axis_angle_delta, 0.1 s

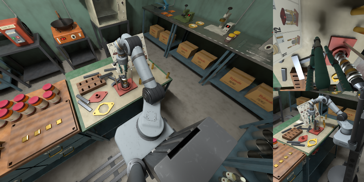R 630 -148 70, 0 -1 -100, -65 -76 1, 47. Base. Camera -1 130 746, 46 -31 -83, -56 -83 0

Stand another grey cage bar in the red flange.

position: 1.0 1.0 -0.8; rotation: -0.02 -0.76 0.65 0.8
base: 0.0 0.0 0.0
